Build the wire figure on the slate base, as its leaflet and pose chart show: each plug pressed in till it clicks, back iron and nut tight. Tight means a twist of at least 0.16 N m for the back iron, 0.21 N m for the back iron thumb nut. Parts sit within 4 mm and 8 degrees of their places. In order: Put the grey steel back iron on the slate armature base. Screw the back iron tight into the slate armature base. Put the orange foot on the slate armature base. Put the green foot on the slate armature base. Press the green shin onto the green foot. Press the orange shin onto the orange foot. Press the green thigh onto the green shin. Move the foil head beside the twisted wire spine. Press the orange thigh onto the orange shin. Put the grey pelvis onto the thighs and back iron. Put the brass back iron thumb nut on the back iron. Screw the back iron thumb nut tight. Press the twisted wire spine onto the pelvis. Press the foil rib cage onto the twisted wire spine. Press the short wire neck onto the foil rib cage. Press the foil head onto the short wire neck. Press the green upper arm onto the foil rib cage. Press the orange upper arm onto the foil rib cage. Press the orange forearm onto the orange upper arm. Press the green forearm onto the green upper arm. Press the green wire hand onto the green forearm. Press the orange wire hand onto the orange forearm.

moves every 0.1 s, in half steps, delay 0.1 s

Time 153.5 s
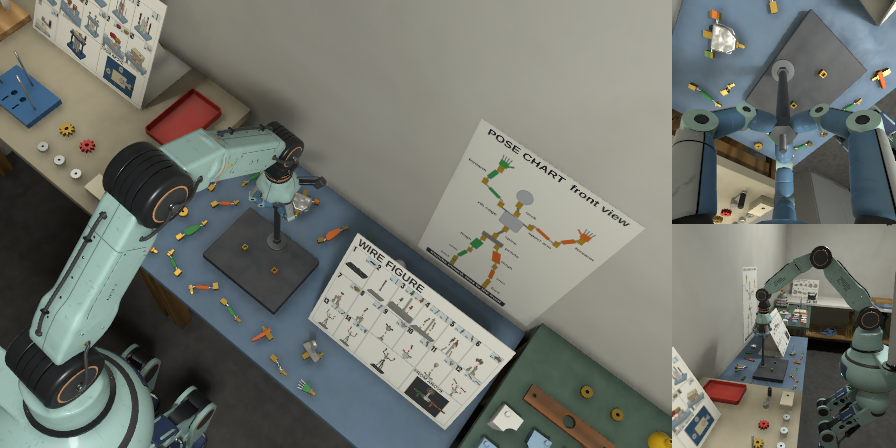C563 R494826421500600500450500414017t500483632i513508632m485509632e446714368

Rt500509494i487492490m515493490
Rt500503498i495497497m505497497
Rt500499500i501500500m499500500
Rt500497500i503502500m497502500
Rt500495500i504503500m496503500
R500498500
Rt500498500i503502500
Ri503501500
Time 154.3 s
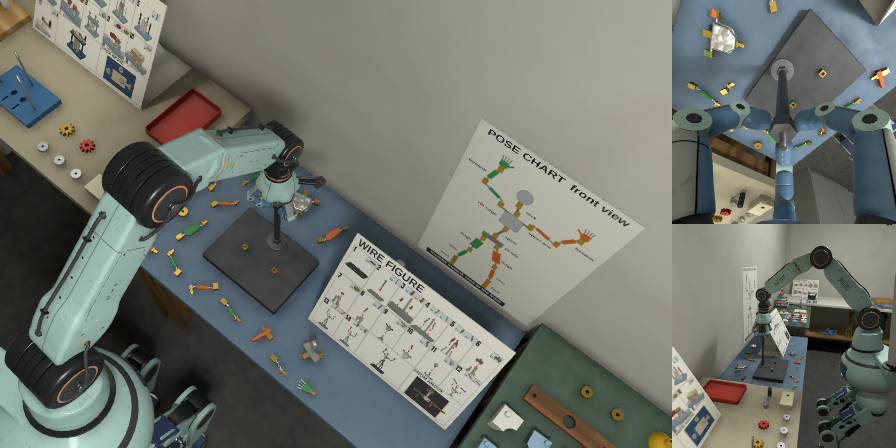C563 R494825421500600500450500413027t500478632i517510633m481511633e446713368

R500500500500494500500
R500500500500456500500
R500500500500414500500
R500500500500396502500
R500500500500394502500
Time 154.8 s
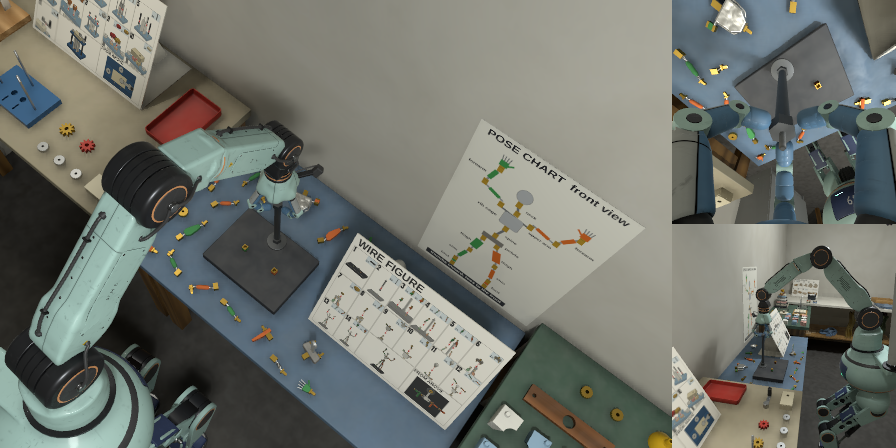C563 R494825421501600500490500400029t500478632i519511633m481512633e446713368

R500502500500392502500
R500500500500392500500
R500500500500394500500
R500500500500392502500
R500500500500392502500
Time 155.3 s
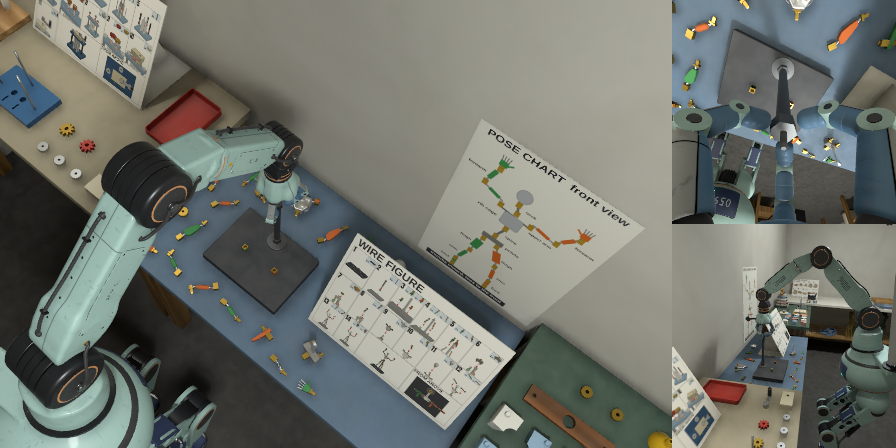C563 R494825421501600500579499439029t500478632i519511633m481512633e446713368

R500500500500394502500
R500500500500394502500
R500500500500394502500
R500500500500394500500
R500500500500392500500
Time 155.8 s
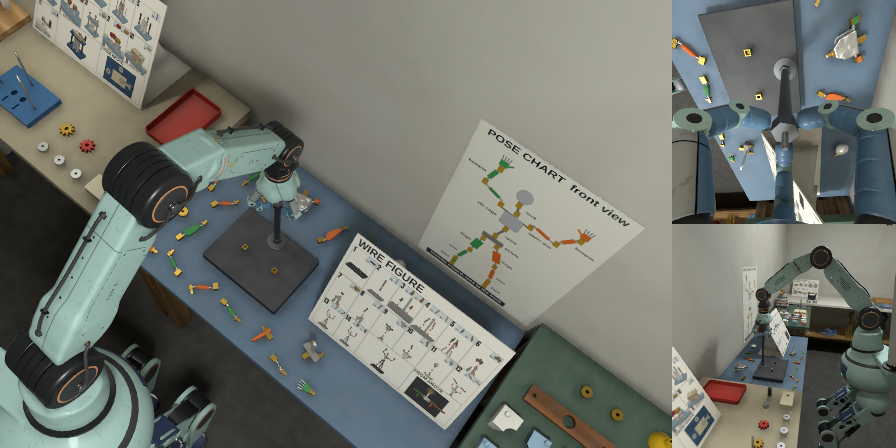C563 R494825421501600500590500543029t500478632i519511633m481512633e446713368

R500500500500394502500
R500500500500392502500
R500500500500392500500
R500500500500394500500
R500500500500392502500
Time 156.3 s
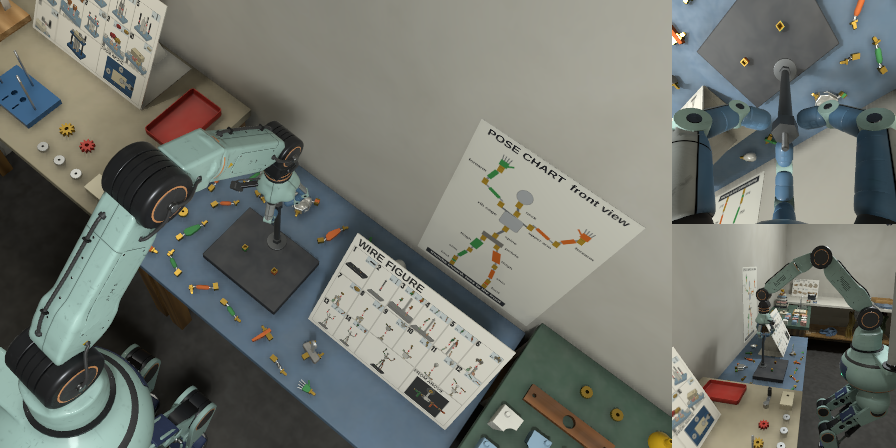C563 R494825421501600500512500599029t500478632i519511633m481512633e446713367

R500500500500392502500
R500500500500392500500
R500500500500392500500
R500500500498392500500
R500500500500392500500
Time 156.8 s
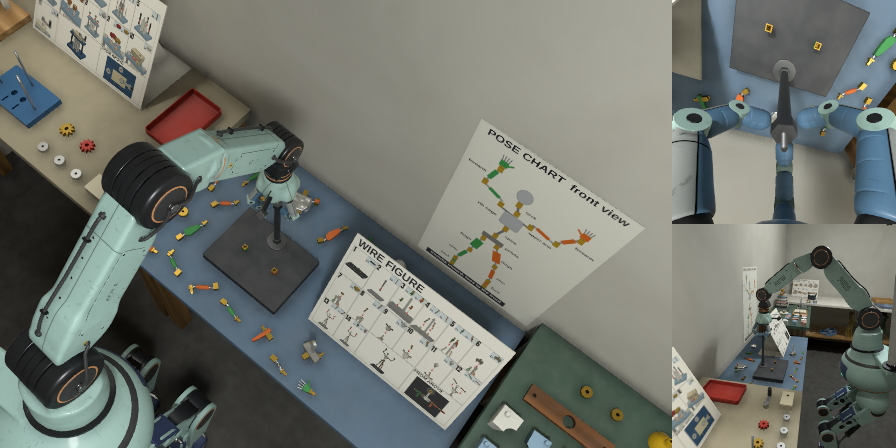C563 R494825421500600500429500571029t500478632i519511633m481512633e446713367

R500500500500392502500
R500500500500400500500t500499501
R500500500500438500500
hold
hold
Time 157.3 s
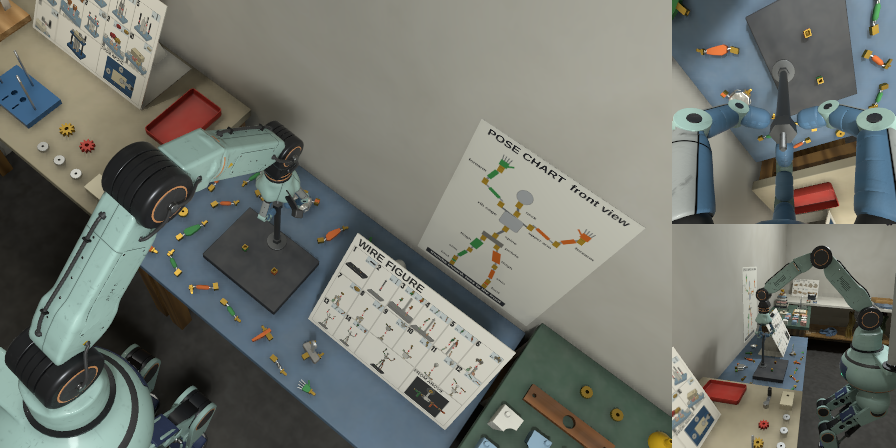C563 R494825421500600500400500500029t500477633i519511633m481512633e446713367

hold
Rt500506500i495498500m504497500
hold
Ri495498500m504497500
Rt500504500i496497500m505497500
Rt500499500i496497500m500500499
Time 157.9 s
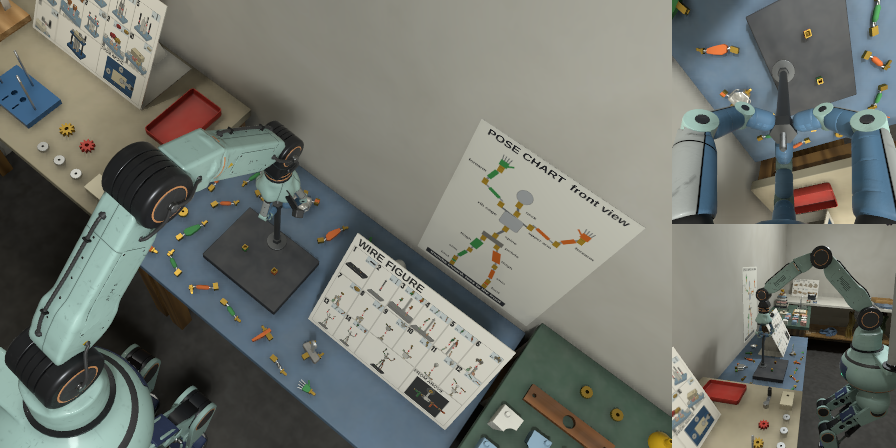C563 R494825421500600500400500500019t500483634i514509633m484509634e446713367

Rt500500499i499499499m501499499
Rt500505495i493496494m508495494
Rt500510493i488493490m514492490
R502500500500524500500m514492490
R500498500500566500500m513493491
R500498500500596498500
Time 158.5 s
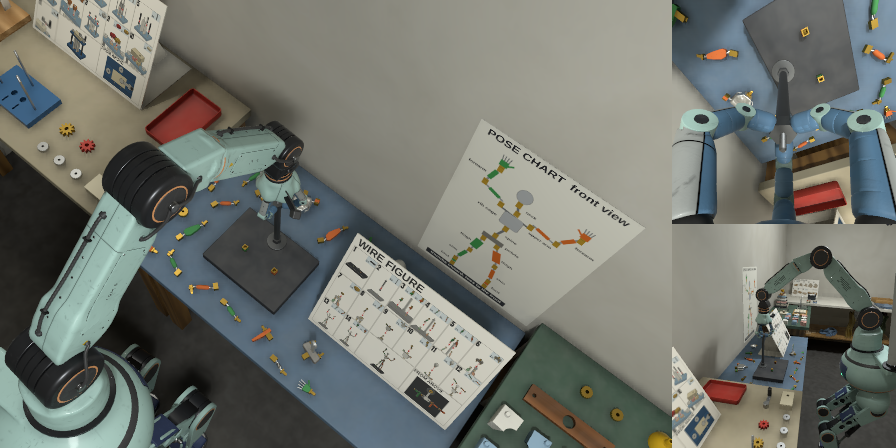C563 R494825421500600500401500514017t500483632i513508632m485508632e446714368

R502498500500606498500t500510494i487492490m514491490
R502498500500608500500t500511493i485491488m516490488
R502498498500608500500t500512492i483490487m518489486
R502498498500608498500
R502498498500608498500
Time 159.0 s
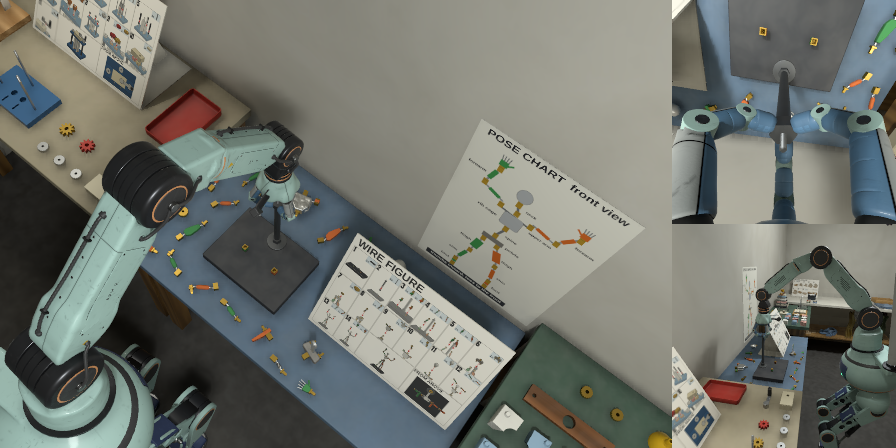C563 R494825421501600500467500594017t500484632i513508632m485509632e446713368

R502498498500606500500
R502498498500608500500
R502498498500608498500
R502498498500608498500
R502498496500608500500
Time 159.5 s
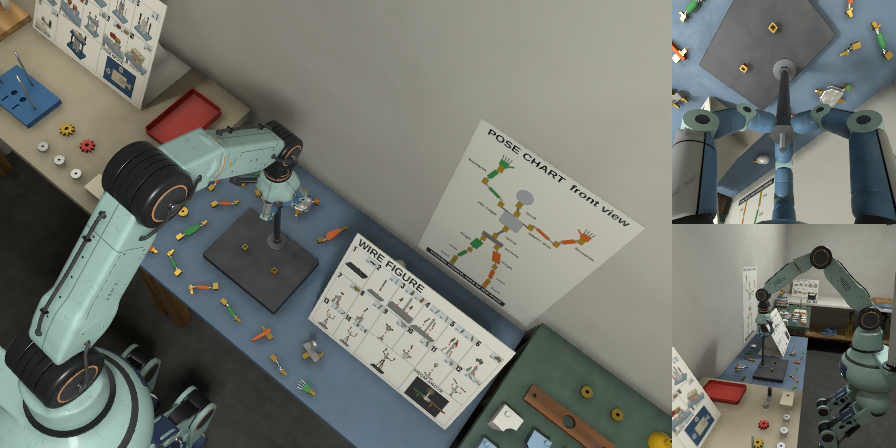C563 R494825421501600500553500585017t500484632i513508632m485508632e446714368

R502498496500608500500
R500498496500606498500
R500498496500606498500
R500498496500608500500
R500498496500608500500
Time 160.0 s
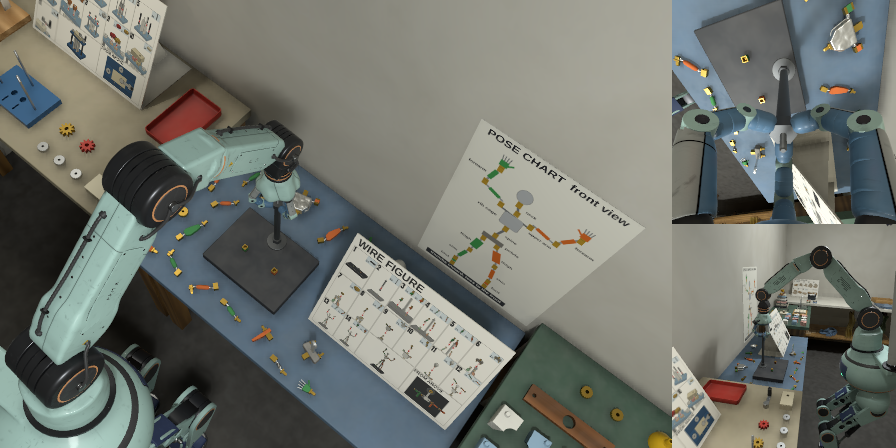C563 R494825421501600500600499500016t500484632i513508632m486508632e446714368

R500498496500608498500
R498498496500606498500
R498498496500608500500
R498498496500608500500
R498498498500606498500
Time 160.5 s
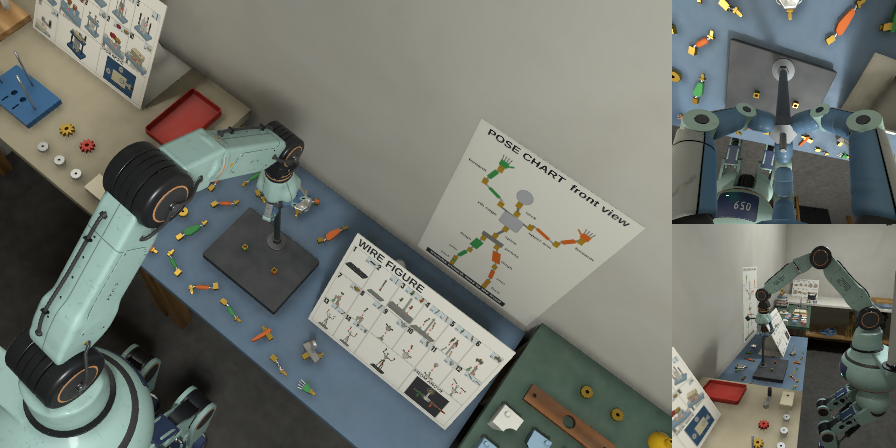C563 R494826421500600500553500415016t500483632i513508632m485508632e446714368

R498498498500608498500
R498498498500608500500
R498498498500608500500
R498498500500582500500
R498498500500540500500
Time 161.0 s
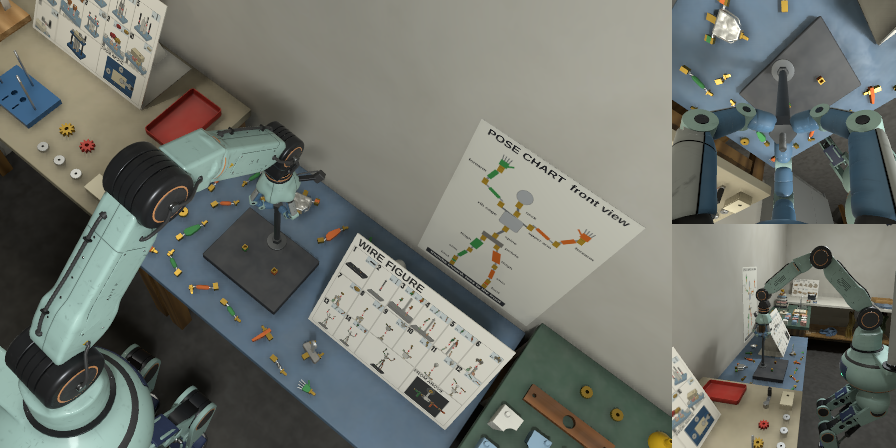C563 R494826421500600500459500409016t500483632i513508632m485508632e446714368

hold
Rt500510494i485491488m516491487
Rt500511493i484490487m517491486
Rt500506497i491495494m509495494
Rt500500499i499500500m501500500
Rt500498500i502501500m498501500
R500498500t500496500i504502500m496502500
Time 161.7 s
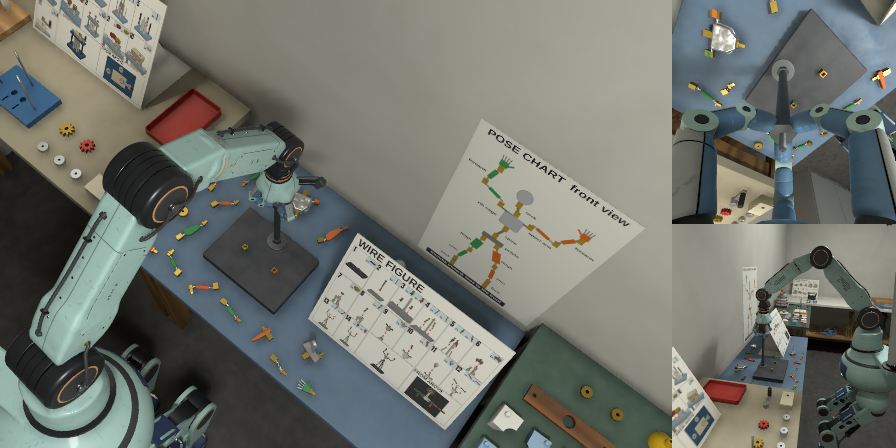C563 R494825421500600500450500413018t500482632i513508633m485508633e446713368

Rt500495500i506503499m496503499
Rt500495500i505503500
Rt500498500
hold
R500500500500476500500
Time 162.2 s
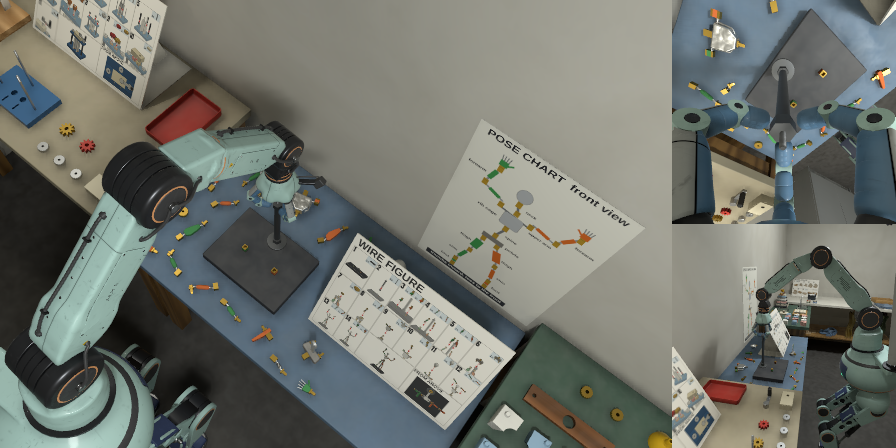C563 R494825421500600500450500413030t500477632i519511632m481511632e446713368

R500500500500434500500
R500500500500404500500
R500500500500394500500
R500500500500394500500
R500500500500392502500
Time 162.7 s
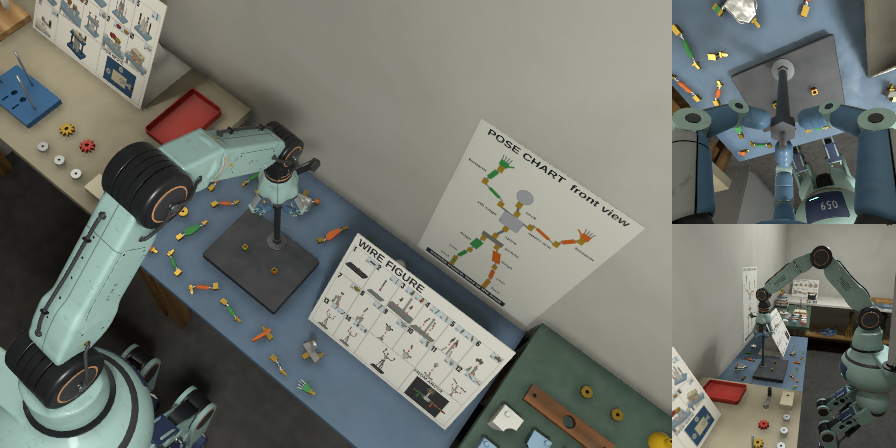C563 R494825421501600500510500401030t500477632i520512633m480511632e446713367

R500500500500392502500
R500502500500392500500
R500500500500394500500
R500500500500394502500
R500500500500392502500
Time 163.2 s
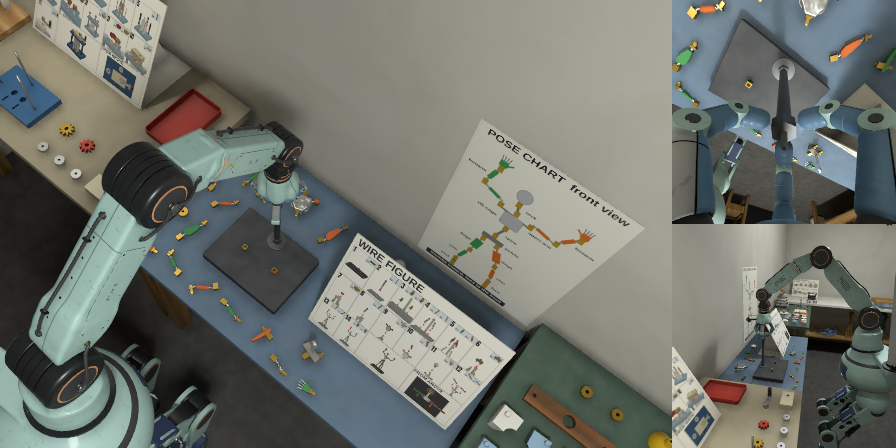C563 R494825421501600500589500455030t500477632i520512633m480511632e446713368

R500500500500392500500
R500500500500392500500
R500500500500392500500
R500502500500394502500
R500500500498394502500
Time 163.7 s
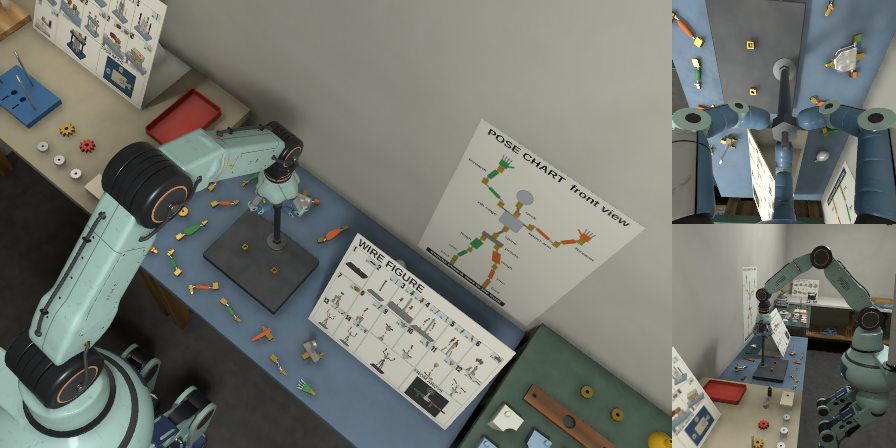C563 R494825421501600500585499552030t500477632i520512633m480511632e446713367

R500500500500394500500
R500500500500392500500
R500500498500394500500
R500500500500392502500
R500500500500392502500
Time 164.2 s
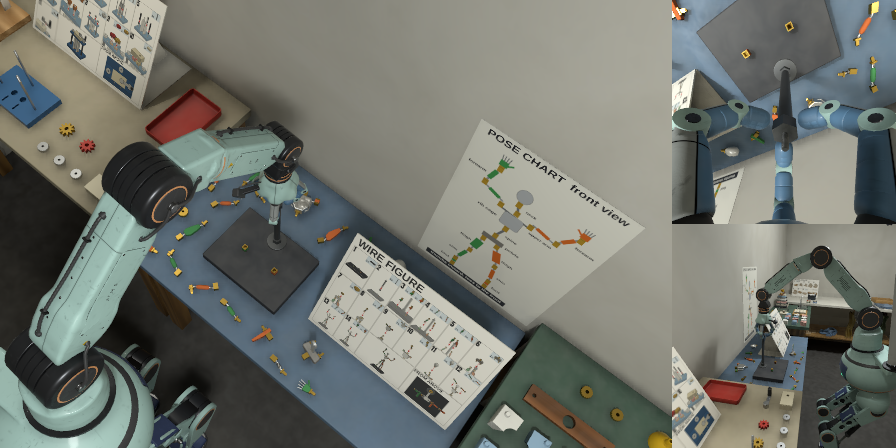C563 R494825421501600500502500600030t500477632i520512633m480511632e446713367

R500502500500392500500
R500500500500392500500
R500500500500392500500
R500500500500392500500
R500500500500394500500
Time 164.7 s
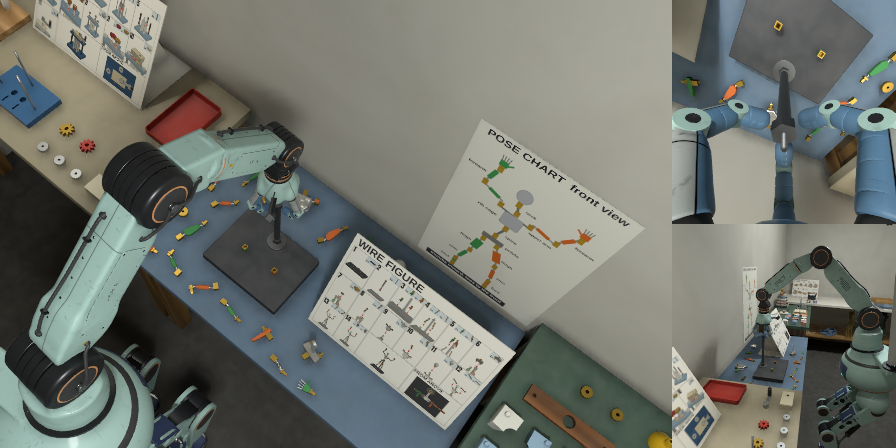C563 R494826421500600500416500555030t500477632i520512633m480511632e446713368

R500500500498416500500
R500500500498460500500
R500500500500490500500
hold
hold
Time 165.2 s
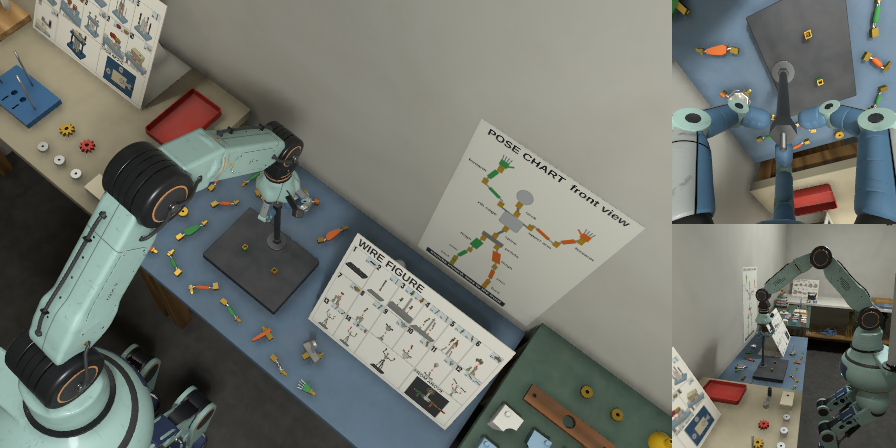C563 R494826421500600500400500499030t500477632i520512633m480511632e446714368

Rt500506500i496497500m504498500
hold
Ri496497500
Rt500504500i495498500m504498500
Rt500498500i495498500m499500500
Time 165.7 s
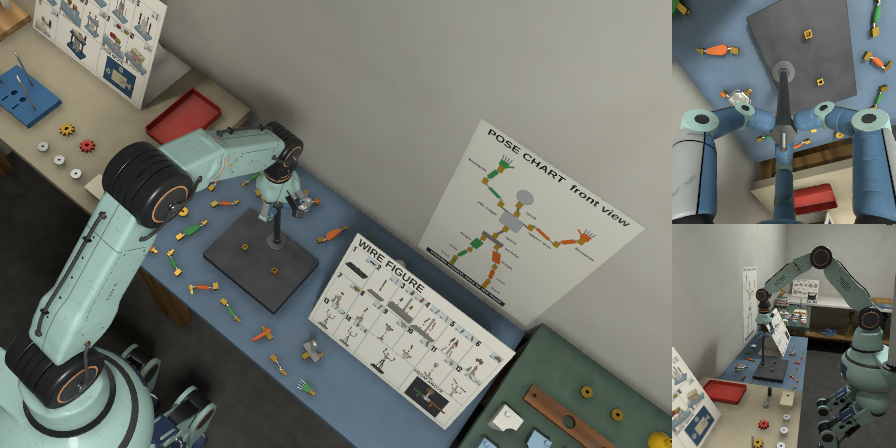C563 R494826421501600500400501500021t500482633i516509633m483510632e446714368

Rt500498500i495498500m499500500
R500500500500524500500t500502498i497498497m504497497
R500500500500566500500t500508495i491495492m511494493
R500500502500596500500t500512494i487493489m515491490
R500500502500606498500t500510494
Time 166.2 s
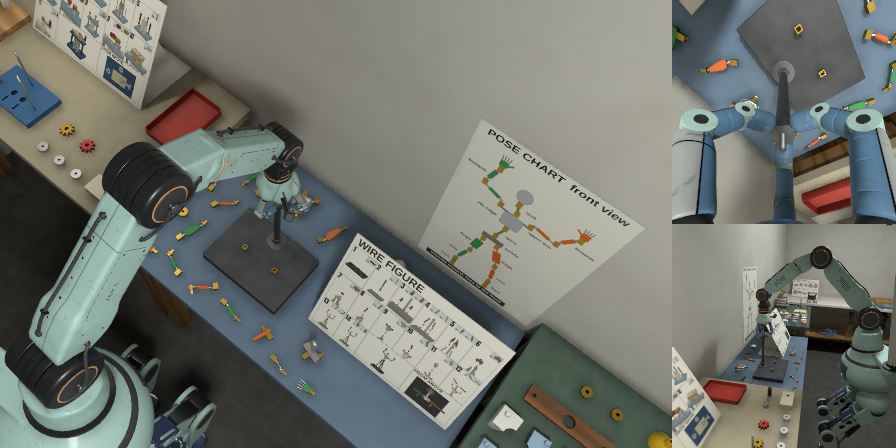C563 R494826421500600500409500541017t500483632i513507632m485509632e446714368

R502500500500608498500t500510494i485492489m515491489
R502500500500608500500t500511492i484491487m517490487
R502498500500608500500t500512492i483490486m518490486
R502498500500608498500
R502498500500606498500
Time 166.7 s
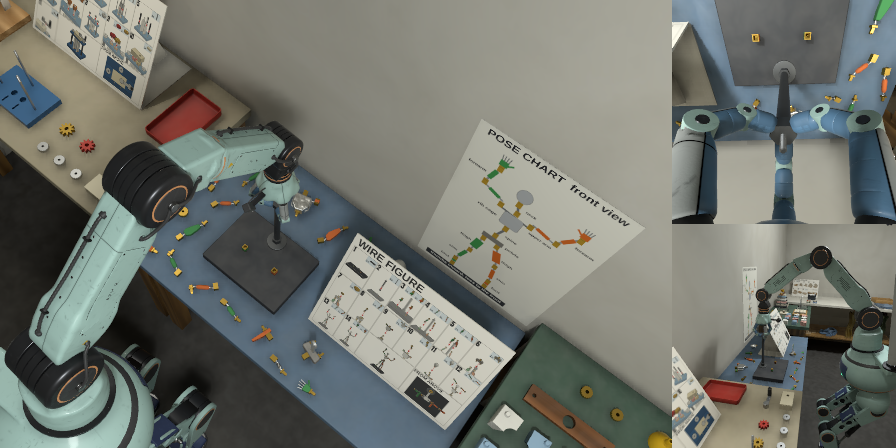C563 R493826421500600500477500597017t500484632i513508632m484509632e446714368

R504498498500606500500
R504498498500606500500
R504498498500606498500
R502498498500608498500
R502498496500608498500
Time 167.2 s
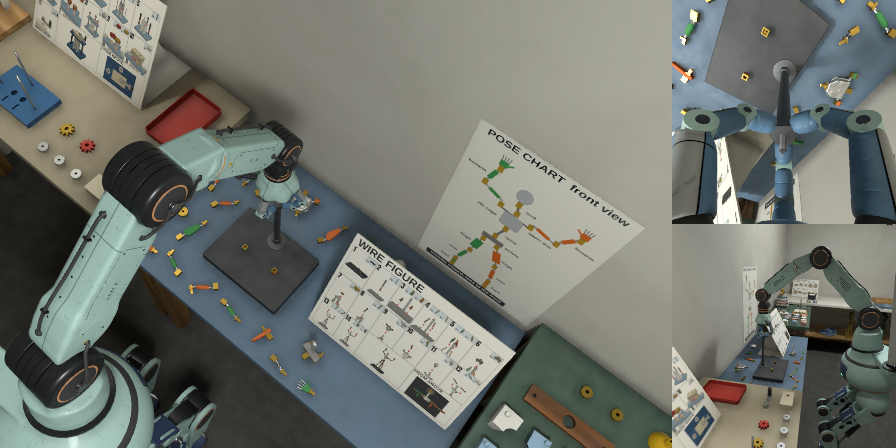C563 R493826421500600500569500573017t500484632i513508632m484509632e446714368

R502498496500608498500
R502498496500608500500
R503498494500608500500
R501498494500606498500
R501498494500608498500
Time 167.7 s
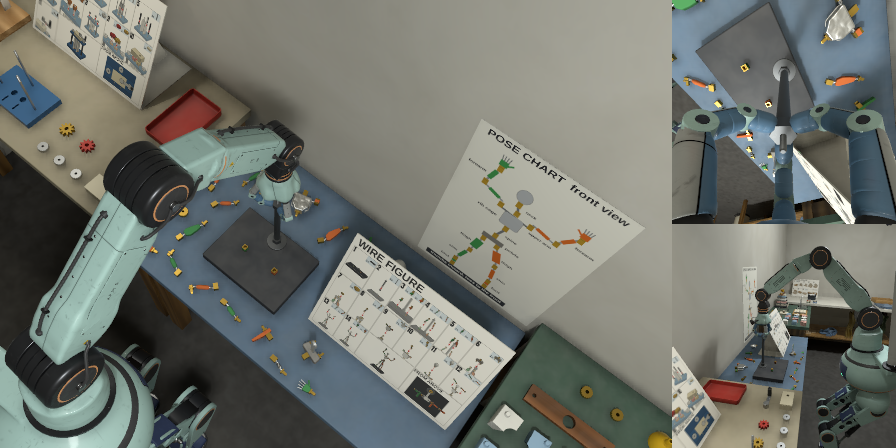C563 R494826422500600500596500471017t500484632i513508632m485509632e446714368

R501498494500608498500
R501498494500606500500
R498498496500608500500
R498498496500608498500
R498498496500608498500i484491487m519491486
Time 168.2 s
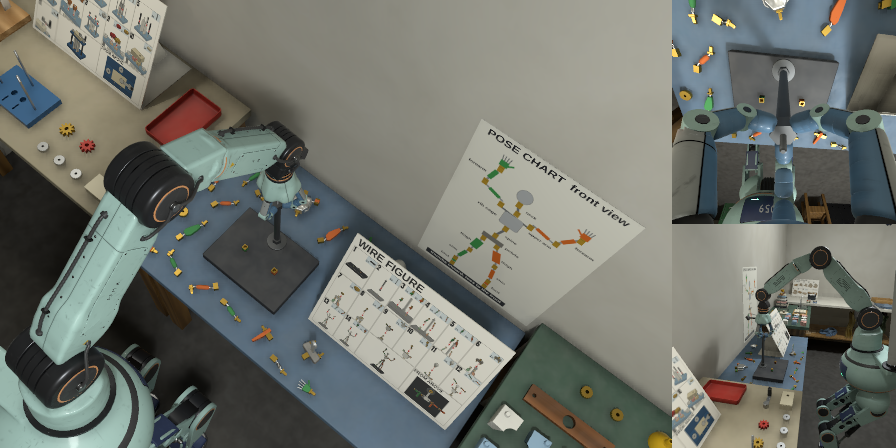C563 R494826421500600500535500406017t500484632i513507632m484509632e446714368

R496498496500606500500
R496498498500608500500
R498498498498584500500
R498498498498542500500
hold
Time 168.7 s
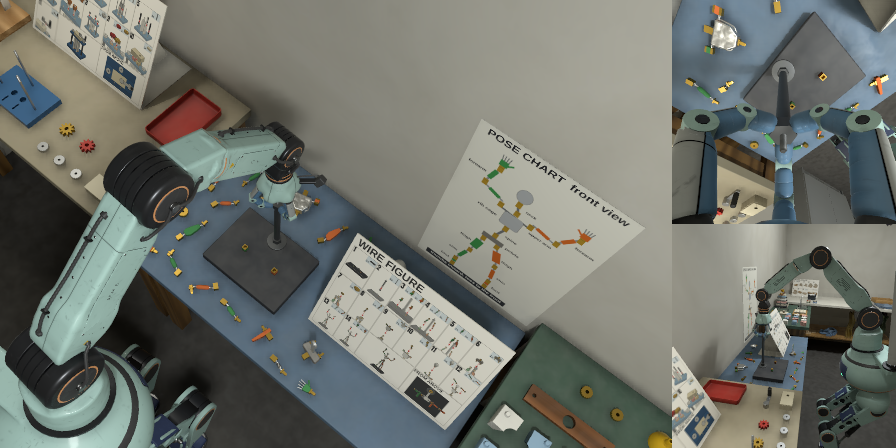C563 R494826421500600500452500412017t500484632i513507632m484509632e446714368

hold
Rt500509495i487493491m515494490
Rt500503498i495497497m506498497
Rt500499500i501500500m499500500
Rt500497500i503502500m497502500
Rt500495500i504503500m496502500
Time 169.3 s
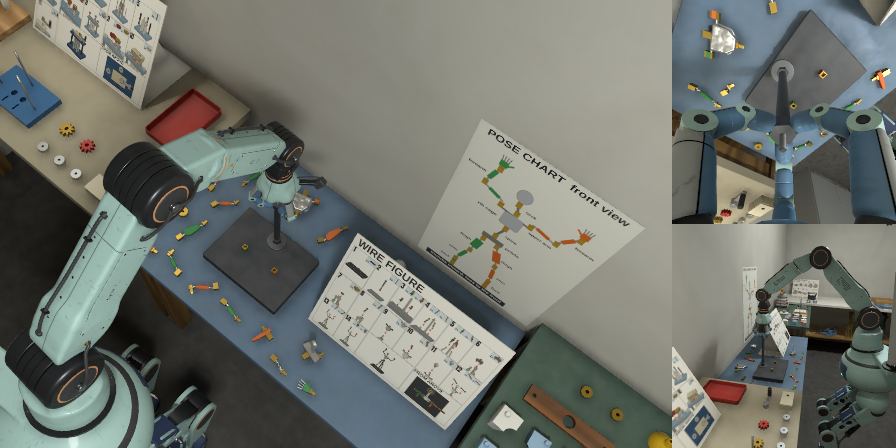C563 R494826421500600500450500413019t500482632i514507633m484509632e446714368

hold
Rm499501500
Ri503502500
R500500500500492500500
R500500500500454500500i502501500
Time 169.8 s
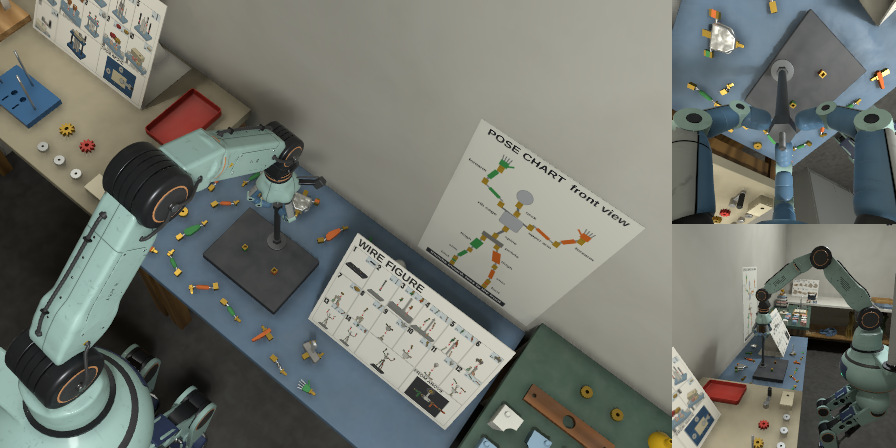C563 R494826421500600500451500413027t500478632i518511632m481511632e446714368

R500500500500412500500
R500500500500392502500
R500500500500388502500
R500500500500388502500
R500500500500386500500
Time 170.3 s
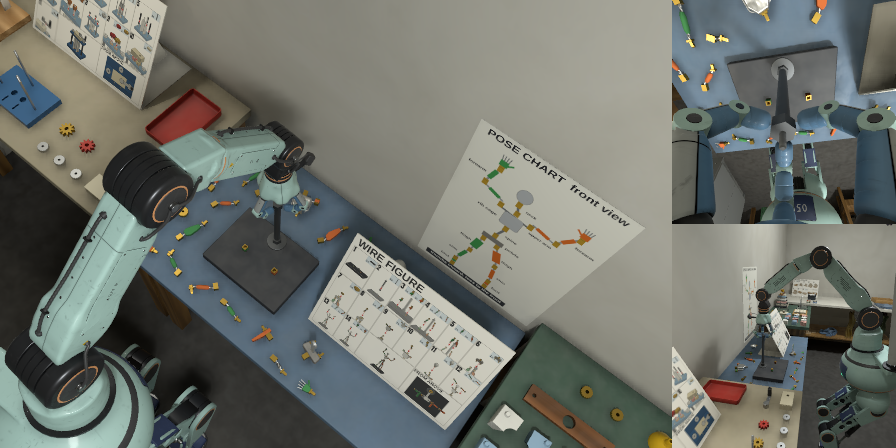C563 R494826421500600500533499406029t500478632i519511632m481511632e446714368

R500500500500388500500
R500500500500388502500
R500500500500388502500
R500500500500388502500
R500500500500388502500
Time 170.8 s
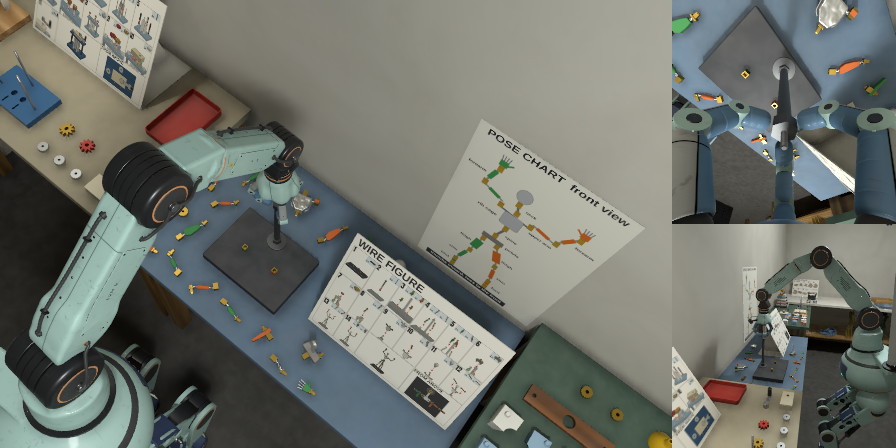C563 R494826421500600500600500492029t500478632i519511632m481511632e446714368

R500502500500388502500
R500500500500386500500
R500500500500390500500
R500500500500390502500
R500500500500388502500
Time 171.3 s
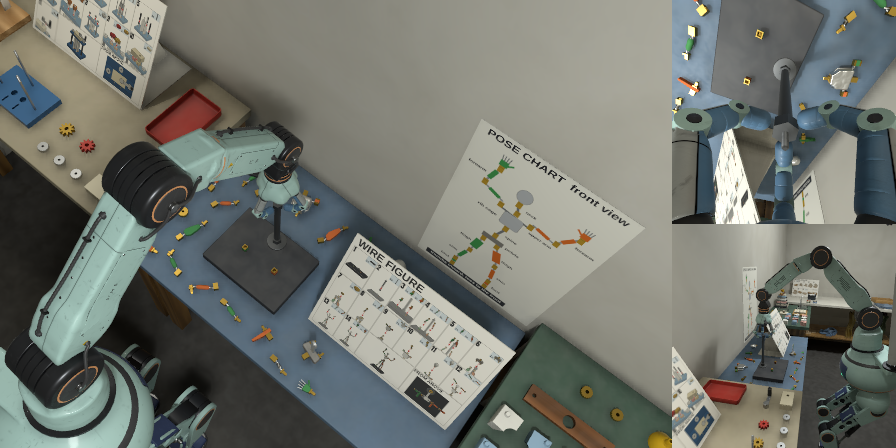C563 R494826421500600500557500582029t500478632i519511632m481511632e446714368

R500500500500388500500
R500500500500388500500
R500500500500388500500
R500502500498396502500
R500500500498434500500
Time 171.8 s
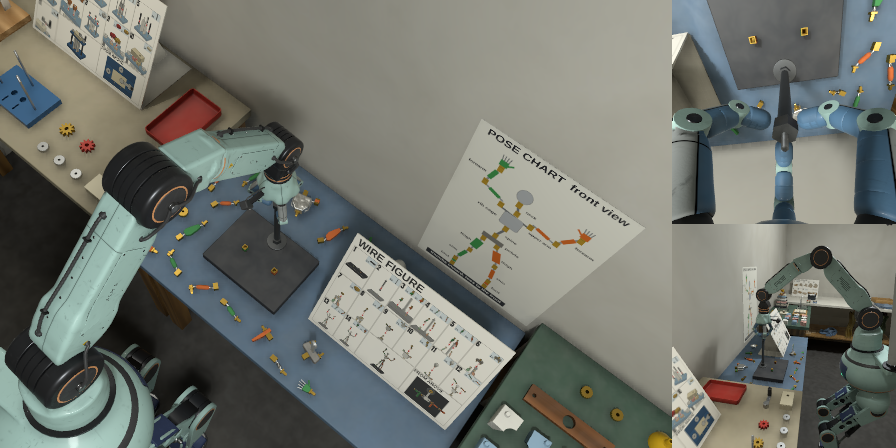C563 R494826421500600500458500591029t500478632i519511632m481511632e446714368

R500500500500478500500
hold
R500500500500500500500
Rt500505500i496497500m504498500
hold
Rm504498500
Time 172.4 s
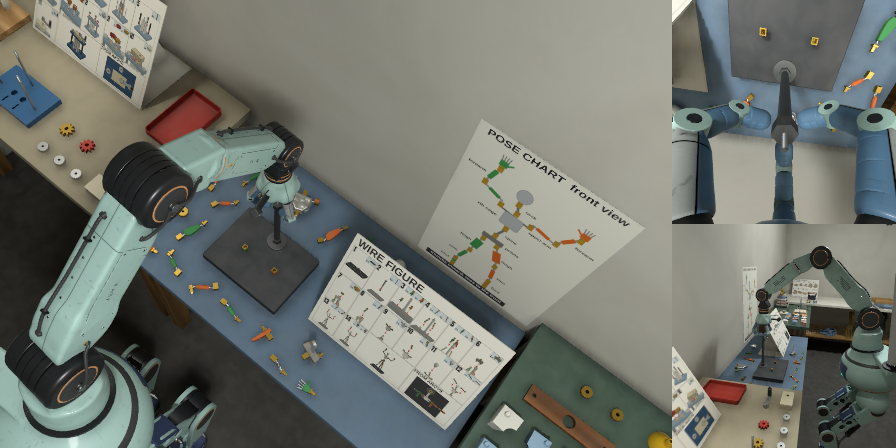C563 R494826421500600500449500586027t500479632i519511633m481511632e446714368

Rt500503501i496498500m504498500
Rt500503501i495498500m499500500
Rt500500499i497499498m503498498
Rt500505496i490495493m510494493
Rt500508493i487493489m514492489
R500500500500508500500i488493491m513492491
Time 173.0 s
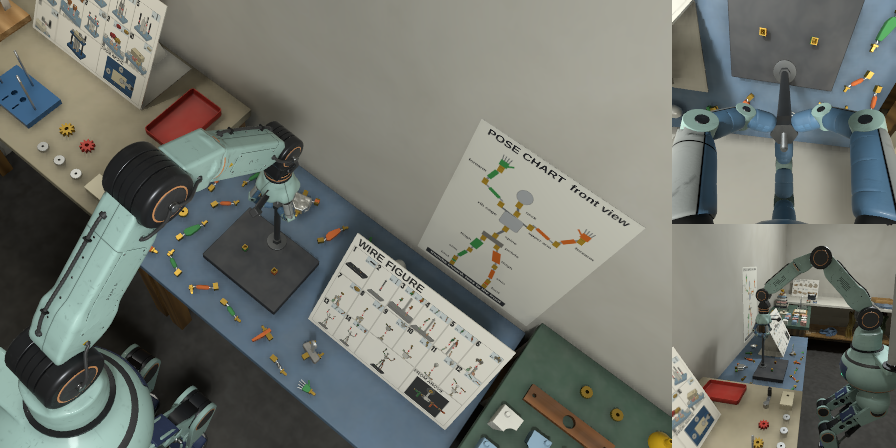C563 R494826421500600500450501586017t500484631i514508632m485508632e446714368

R500500498500544500500t500508495i487493491m513493491
R500498498500582500500m513493492
R500498500500600498500t500509495i487492491m514492491
R502498500500606498500t500510494i485491489m516491489
R500498498500606500500t500511493i483490487m518490487
